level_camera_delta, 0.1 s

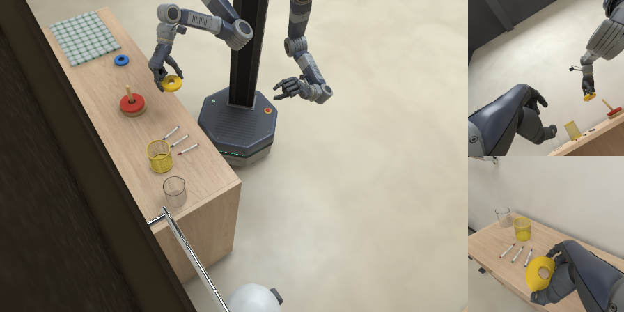R -195 902 877, 34 89 -29, -72 5 -69, 52, tips 15 -1 124, 15 87 125, 6 45 62, -10 43 56, -22 42 51. L 211 965 904, -91 18 -37, 17 98 6, 26, tips 15 -18 124, 15 -75 125, 7 -43 74, -10 -40 66, -22 -39 59. Camera 1914, 4 85 53, 100 -5 0

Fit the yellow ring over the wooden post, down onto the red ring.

R448497504501516504485t501523500i502477498m500500500r500500500l500500500 L500500500500500500501t500500500i500500500m500500500r500500500l500500500
